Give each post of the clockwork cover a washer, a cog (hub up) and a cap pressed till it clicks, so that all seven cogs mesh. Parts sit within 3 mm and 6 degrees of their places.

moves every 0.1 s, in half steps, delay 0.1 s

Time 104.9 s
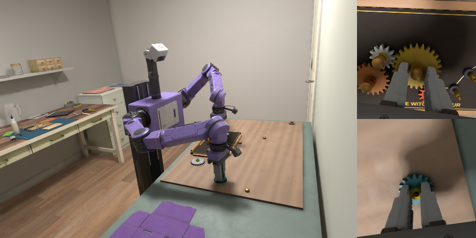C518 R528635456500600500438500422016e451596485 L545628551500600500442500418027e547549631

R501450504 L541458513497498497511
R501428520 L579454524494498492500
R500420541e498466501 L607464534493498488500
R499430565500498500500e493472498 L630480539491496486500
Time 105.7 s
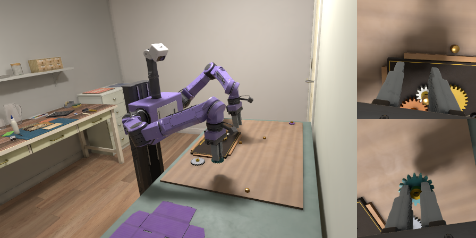C518 R528619470500600499439500421016e450589485 L575620559511599492445499417038e552550643

R496496606501498502500 L641498543490496482500
R498500605503498500500 L641498543490496482500
R499500607 L641498543489496483500
R498500608503498500500e508494504 L639498544489496483500
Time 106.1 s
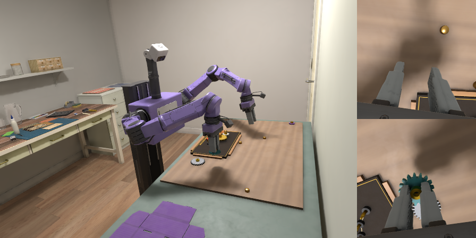C518 R528618487500600499439500420016e447587484 L598620566520597487446500416038e557555650

R498500608 L640498546489496483500
R496500606500496500500 L640498546490496482500
R498500605 L640496546490496482500
R498500605 L638496545490498482500
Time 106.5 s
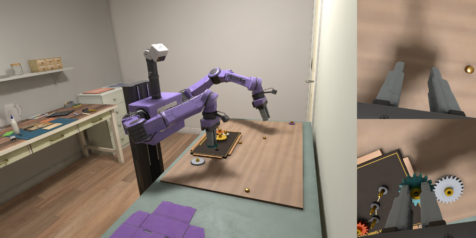C518 R528618504500600500441500420016e449585485 L621619573528594482448500415038e560560653

R498502605501498502500 L639496544490498482500
R498502605e533488515 L640500546490496482500
R498504605501498502500e537492517 L639506544490496482500
R498510605 L633522543489496483500
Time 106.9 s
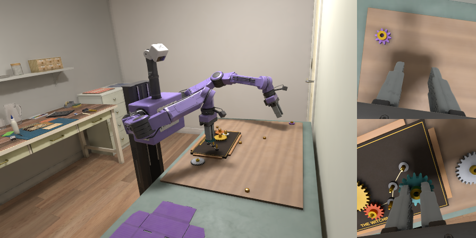C518 R527618522500600500441500419016e453582487 L643619580537590478449500414038e563567652

R498516599500498500500 L623540539490496485500
R499524581 L594554529493498488500
R498528558502498499500 L561558518495498491500
R498522533 L531542506
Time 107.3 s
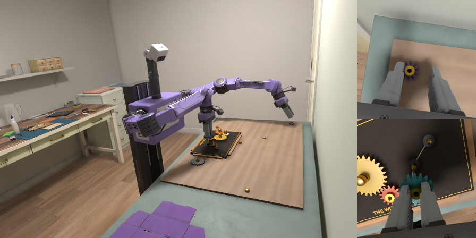C518 R527621537500600499442499418016e459581490 L662626587544586475451499413038e567577646

L512522498499500496500
R498504504
hold
hold
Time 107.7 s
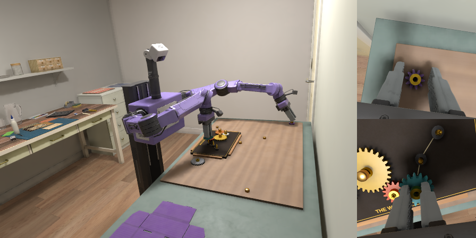C518 R527624540500600500443500418016e460582491 L665630587545585474451500413038e568581645

hold
R500502500500498500500 L499502498
R500506500500496500500 L499504498
R500510500 L499508498
R500512500 L500510500
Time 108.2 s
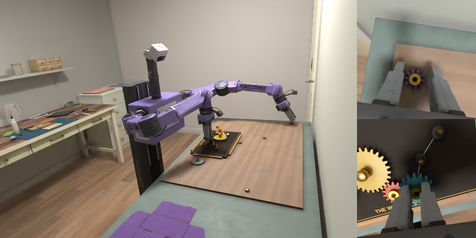C518 R527624540500600500443500418016e460583491 L664630587546585474451500413038e568581645

R500512500 L500512500
R500512500 L500512500
R500512500 L500510500
R499514498 L500510500
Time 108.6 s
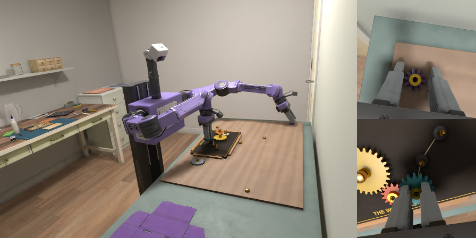C518 R527626540500600500444500417016e460584490 L664632587546585474451500413038e568581645

R499514498 L500508500500500500462
R500514500
R500512500
R500512500e502512499
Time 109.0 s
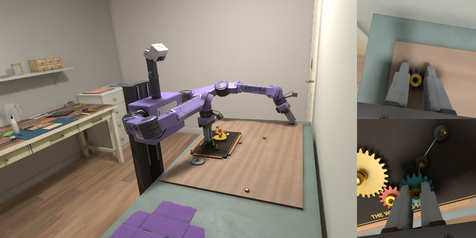C518 R527628539500600500444500417016e460585490 L665633587545585474451500413016e568582645

R500512500e502514499
R500510500
R500506500500500500510
R500504500
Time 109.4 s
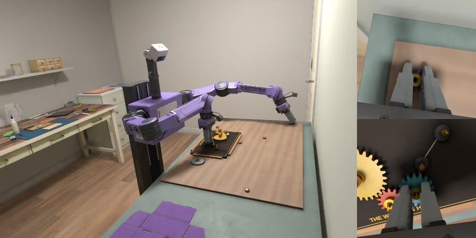C518 R527630539500600500444500417016e460587490 L665633587546585474451500413016e568582645

hold
hold
hold
hold
R499474498 L496466498
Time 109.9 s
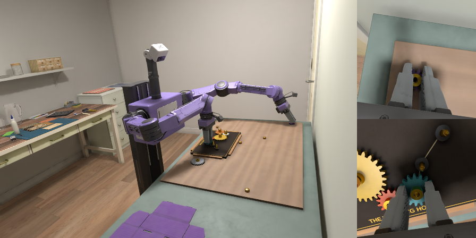C518 R527631539500600500444500417026e461587490 L665633587546585474451500413016e568582645

R501450492499500498511 L488434494
R508440465497500497500 L460412483500504500500e490450529
R514450435495500494500 L429414470500506500500e487438547
R521466408494500492500e473504486 L401434457500508500500e481434559
